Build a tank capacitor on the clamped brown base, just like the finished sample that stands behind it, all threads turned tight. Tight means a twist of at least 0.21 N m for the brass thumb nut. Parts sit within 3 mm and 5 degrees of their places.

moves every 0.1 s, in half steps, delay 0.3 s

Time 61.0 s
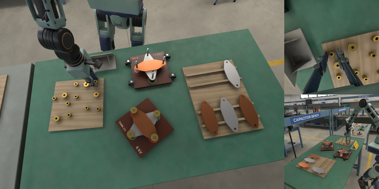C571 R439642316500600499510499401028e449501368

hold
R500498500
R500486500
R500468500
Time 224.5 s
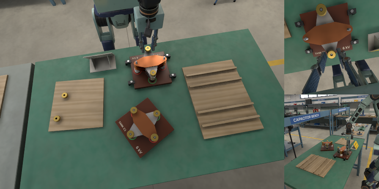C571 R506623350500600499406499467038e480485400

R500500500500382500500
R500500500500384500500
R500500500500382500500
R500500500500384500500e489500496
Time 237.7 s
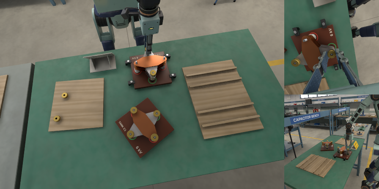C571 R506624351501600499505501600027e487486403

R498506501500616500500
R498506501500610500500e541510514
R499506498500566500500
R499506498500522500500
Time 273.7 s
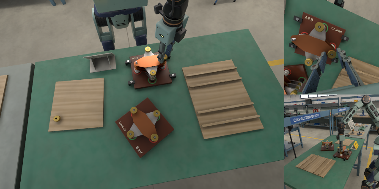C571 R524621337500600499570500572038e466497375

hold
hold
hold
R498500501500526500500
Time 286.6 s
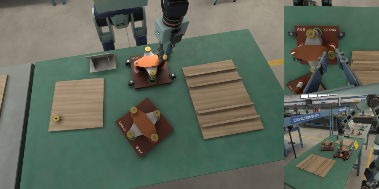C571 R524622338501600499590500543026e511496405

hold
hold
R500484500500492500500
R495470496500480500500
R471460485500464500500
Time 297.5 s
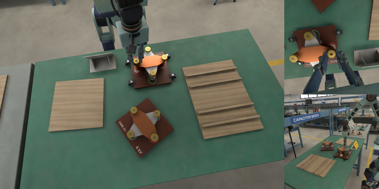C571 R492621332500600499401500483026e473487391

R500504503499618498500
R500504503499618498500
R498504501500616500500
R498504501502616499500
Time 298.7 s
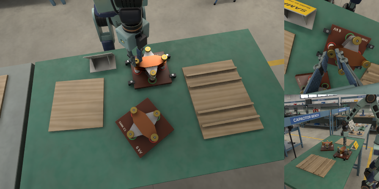C571 R493621332500600499579500561026e490490395

hold
hold
R500504503502498499511
hold
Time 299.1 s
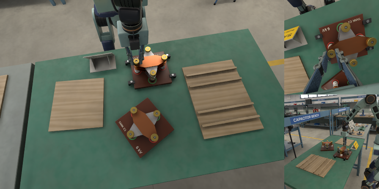C571 R492621332500600498599500513026e495491397

hold
hold
R500500500500492500500
R500500500501450502500
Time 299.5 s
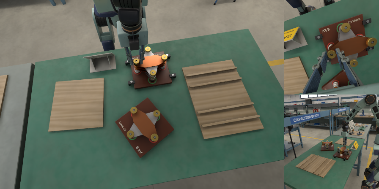C571 R492622332501600499599499513037e495491396

R500500500500406503500
R500500500500386500500
R500500503500382500500
R500498500500384500500
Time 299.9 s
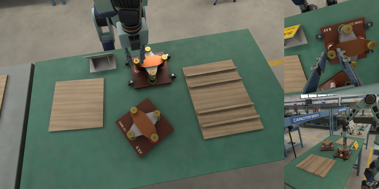C571 R492622332500600499593500538037e493490395

R500500500500386500500
R499500498500384500500
R500500500500384500500
R500498500501384502500
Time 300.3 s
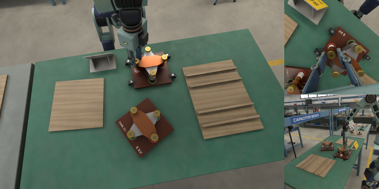C571 R492622332500600499540501592037e487489394

R500500500501384502500
R500500500500384500500
R500500500500384500500
R500500500500384500500
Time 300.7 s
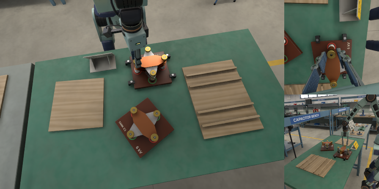C571 R492621332500600499454501589037e481488393

R500500500500384500500
R500500500501384502500
R500498500501386502500
R500500500500384500500
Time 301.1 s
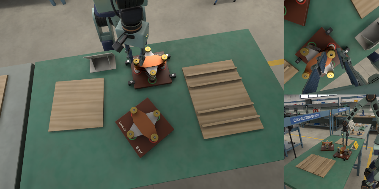C571 R492621332500600499400500509037e474488391

R500500500500384500500
R500500500500382500500
R500500500500382500500
R500500500501384502500
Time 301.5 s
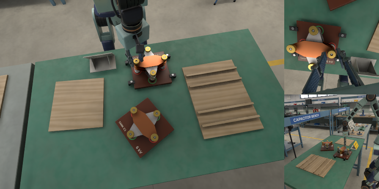C571 R492621332500600499422499438037e471488390

R500500500501384502500
R500500500500382500500
R500500500500384500500
R500500500500384500500
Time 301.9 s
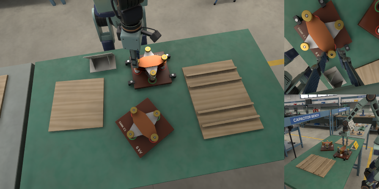C571 R492621332500600499511499401037e464489387

R500500500500386500500
R500500500500382500500e475506494
R500500500500384500500
R500500500500382500500
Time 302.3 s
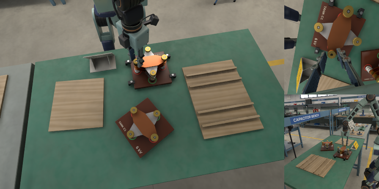C571 R492621332500600499584499446037e458490385

R499500498500392500500
R500500500500432500500e470510490
hold
hold
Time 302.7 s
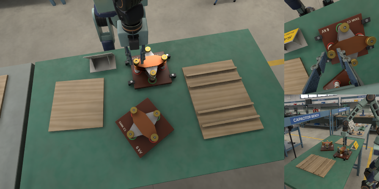C571 R492621332500600499595500530037e451492383

hold
R500500500500500500463
hold
hold
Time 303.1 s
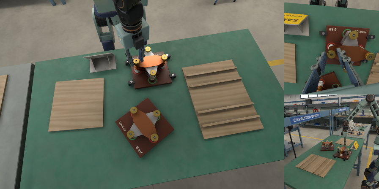C571 R492621332500600499588500548037e450492382

hold
hold
hold
R500500500500508500500
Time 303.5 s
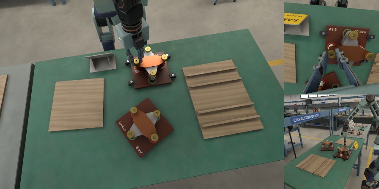C571 R492621332500600499588500548027e450492382

R500500500500550500500
R500500500500594500500
R498500501500614500500
R498500501500616500500
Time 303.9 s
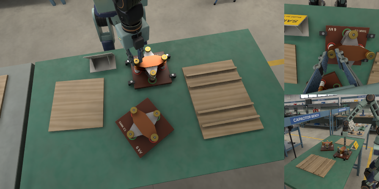C571 R492621332500600499591500542027e450492383

R498500501500616500500
R498500501500616500500
R498502501500616500500
R498502501500616500500
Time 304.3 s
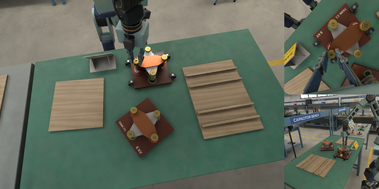C571 R492621332500600499586500449027e458490386

R498502501500616500500
R498502501500618500500
R498502501500618500500
R498502501500616500500
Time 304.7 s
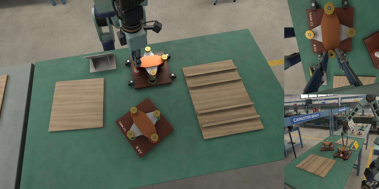C571 R492621332500600499516499401027e464489387

R497502502500616500500
R497502502500616500500
R497502502500616500500
R497502502500618500500
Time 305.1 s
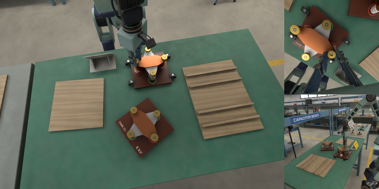C571 R492621332500600499441500419027e468488389

R500502503500614500500
R498504504500614500500
R498504504500618500500
R498504504502616499500
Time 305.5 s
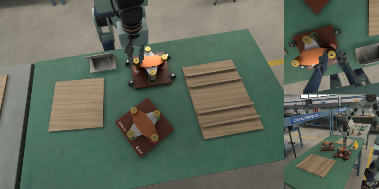C571 R492621332500600499400500494027e474488391

R498504504502616499500
R498504504500618500500
R500504503500618500500
R500504503500616500500
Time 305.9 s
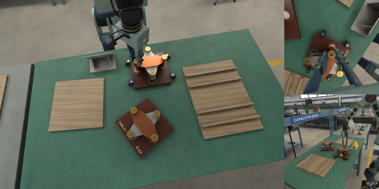C571 R492621332501600499441501580027e480488392

R500504503500616500500
R498504504500616500500
R498504504500618500500
R500504503500616500500
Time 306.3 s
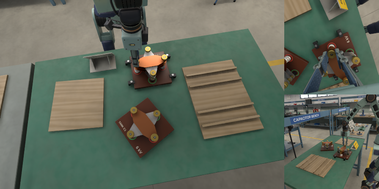C571 R492621332500600499514501599027e484489393

R500504503500614500500
R500504503500608500500
R500504503500568500500e530510503
hold
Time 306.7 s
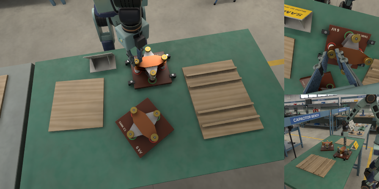C571 R492621332501600498591500542027e492490396

hold
R498504501502500499500
hold
hold
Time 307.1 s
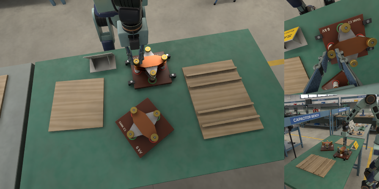C571 R492621332500600498599500513027e496491397

R500504503501498502511
hold
R498502501
hold
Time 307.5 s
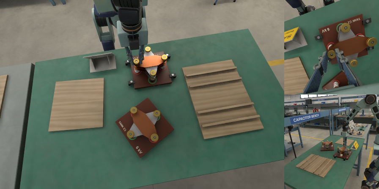C571 R492622332500600499599500512029e496491397

R500500500500490500500
R502500499500450500500
R502500499500408500500
R499500498500388500500
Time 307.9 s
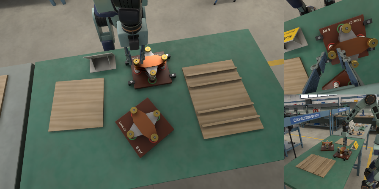C571 R492622332500600499599500515038e496491396

R500500500500384500500
R500500500500384500500
R500500500501382502500
R500500500501384502500
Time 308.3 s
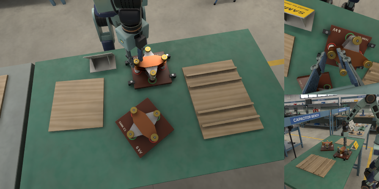C571 R492622332500600499560501580038e489489395

R502498499500384500500
R500498500500384500500
R498500501500382500500
R500500500500384500500
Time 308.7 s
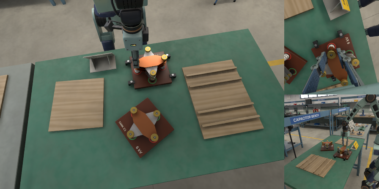C571 R492622332500600499475501597038e483488393

R500500500501384502500
R500500500501384502500
R500500500500384500500
R499500498500384500500
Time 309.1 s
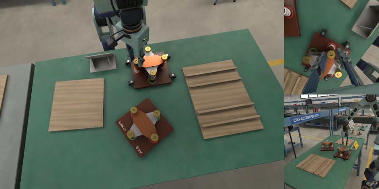C571 R492622332500600499414501552038e479488392

R500500500500384500500
R502500499501384502500
R500500500501384502500
R500500500500384500500
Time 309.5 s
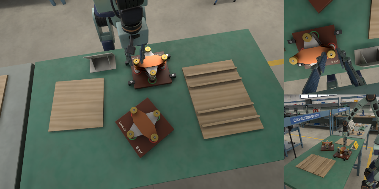C571 R492622332500600499406500466038e474488390

R498500501500384500500
R498500501500384500500
R500500500500382500500
R500500500500384500500
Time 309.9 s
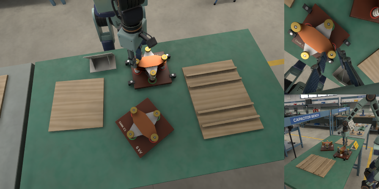C571 R492622332500600499466499406038e468488388

R500500500500386500500
R500498500500386500500
R500498500500382500500
R500500500500382500500
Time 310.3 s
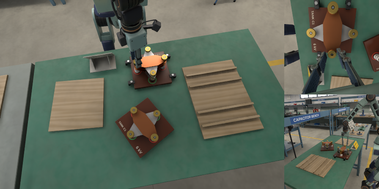C571 R492622332501600499561499421038e461489386

R500500500500384500500
R500500500498384501500
R500500500500392500500
R500500500500434500500
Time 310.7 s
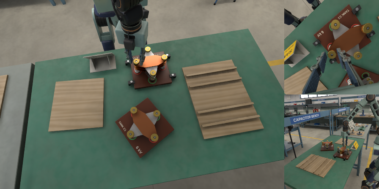C571 R492621332500600499599499487038e456490385

R500500497500478500500
hold
R500500500
R498502501500502500463
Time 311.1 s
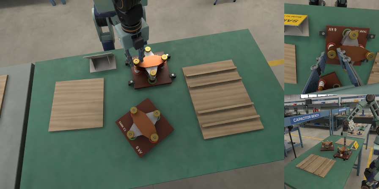C571 R492621332500600499588500548038e449492382

hold
R500500500
hold
hold
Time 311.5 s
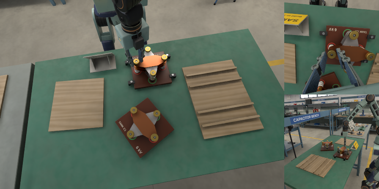C571 R492621332500600499588500548031e449492382

hold
R500500500500508500500
R500500500500550500500
R500500500500594500500
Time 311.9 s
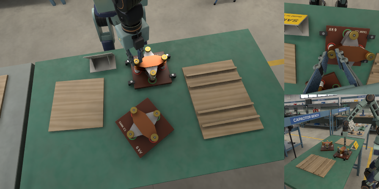C571 R492621332500600499588500548027e449492382

R500500500500612500500
R500500500500614500500
R499500498500618500500
R499500498500618500500
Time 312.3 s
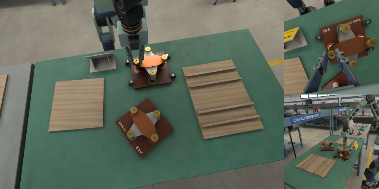C571 R492621332500600499600500502027e453491383

R499500498500618500500
R497502500500616500500
R497502500500614500500
R497502500500616500500
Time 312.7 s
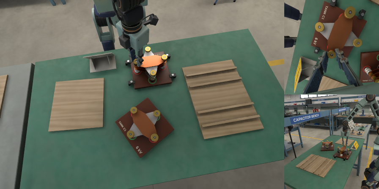C571 R492621332500600499555499417027e462489386

R498502501500616500500
R498502501500616500500
R498502501500616500500
R498502501500616500500
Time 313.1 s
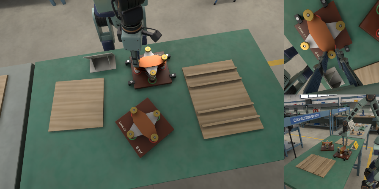C571 R492621332501600499471499404027e467488388

R498502501500618500500
R498502501500616500500
R500502503500616500500
R500502503500614500500
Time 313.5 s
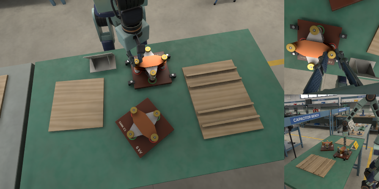C571 R492622332500600499412500452027e471488389

R500504503500614500500
R500504503500616500500
R500504503499616498500
R501504502499616498500
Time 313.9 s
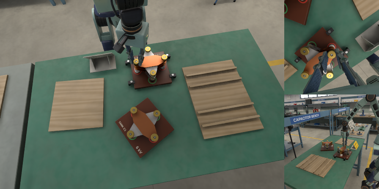C571 R492622332500600499407500537027e477488391

R501504502499618498500
R501504502500618500500
R501504502500614500500
R501504502499616498500
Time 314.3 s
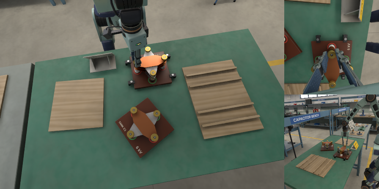C571 R492622332500600499471501596027e482488392

R501504502499616498500
R502504499500616500500
R502504499500616500500
R500504500500608500500
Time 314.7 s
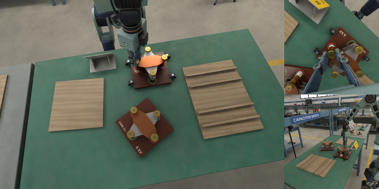C571 R492622332501600499565500576027e490490395

R500504500500566500500
R500504500500522500500
hold
hold
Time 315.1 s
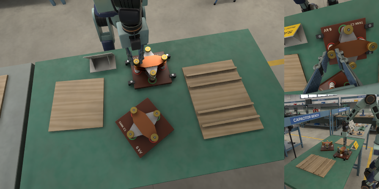C571 R492622332500600499599500514027e496491396

R499504498500498500510
hold
hold
hold
R501500502500474500500
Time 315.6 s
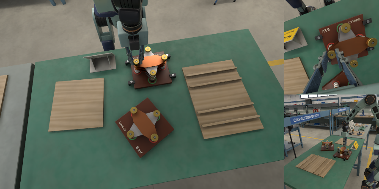C571 R492622332500600499599500512027e496491396

R501500502500426500500
R500500500500394500500
R500500500500386500500
R500500500500384500500
